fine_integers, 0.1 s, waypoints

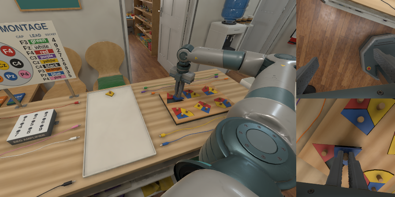R 412 -617 57, 0 0 -100, -100 -3 0, 12. L 391 410 228, 0 0 -100, 0 -100 0, 128. Base. Head -45 41. Camera 112 -60 554, 53 -53 -66, -71 -71 0
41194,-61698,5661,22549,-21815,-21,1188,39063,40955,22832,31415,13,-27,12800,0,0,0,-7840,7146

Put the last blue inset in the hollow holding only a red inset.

41092,-61786,5189,22534,-21821,1,686,38996,40950,22858,31410,14,-12,12800,-19,-2,4,-7827,7146
